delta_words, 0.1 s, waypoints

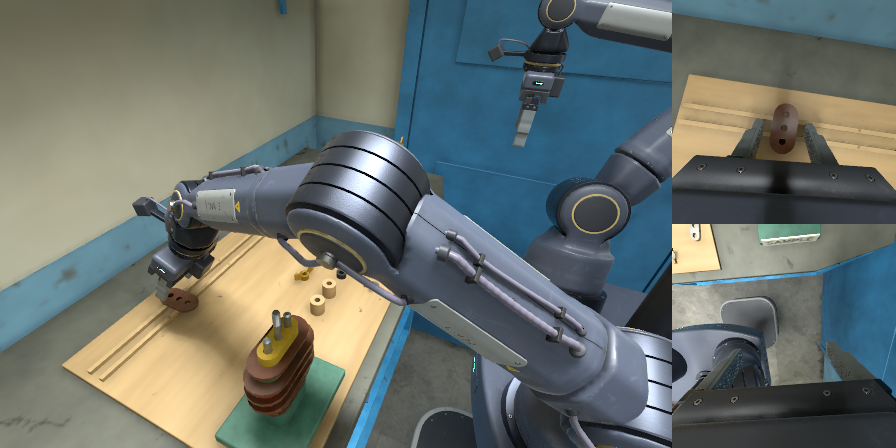R 394 246 723, 0 100 0, 42 0 91, 110. L -289 461 481, -46 87 17, 37 1 93, 54. Base. Camera 534, 1 56 83, 100 -2 0

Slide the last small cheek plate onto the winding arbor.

R right 1 near 1 L left 6 down 3 away 5 tipaway 1 cw 4 tipleft 1 B500500500
